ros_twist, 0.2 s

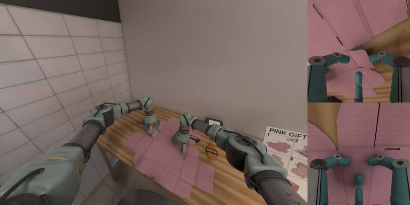R 586 33 802, 1 0 -100, -79 61 0, 45, tips 0 -30 132, 27 15 132, -25 16 132. L 609 251 846, -1 -15 -99, 12 98 -15, 49, tips 0 34 133, 27 -16 133, -27 -16 133. Base. Camera 106 37 1427, 79 32 -52, 38 -93 0

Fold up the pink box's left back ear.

right_twist: {linear: {x: 0.000, y: 0.000, z: 0.000}, angular: {x: 0.00, y: 0.00, z: 0.00}}
right_gripper: {position: 0.048}
right_thumb: {thumb_x: 0.000, thumb_y: 0.000, thumb_z: 0.000}
right_index: {index_x: 0.000, index_y: 0.000, index_z: 0.000}
right_middle: {middle_x: -0.006, middle_y: -0.001, middle_z: 0.002}
left_twist: {linear: {x: -0.012, y: -0.097, z: 0.056}, angular: {x: -0.11, y: 0.02, z: 0.00}}
left_gripper: {position: 0.043}
left_thumb: {thumb_x: 0.000, thumb_y: -0.007, thumb_z: -0.005}
left_index: {index_x: 0.000, index_y: 0.000, index_z: 0.000}
left_middle: {middle_x: 0.000, middle_y: 0.000, middle_z: 0.000}
cmd_vel: {linear: {x: 0.000, y: 0.000}, angular: {z: 0.00}}
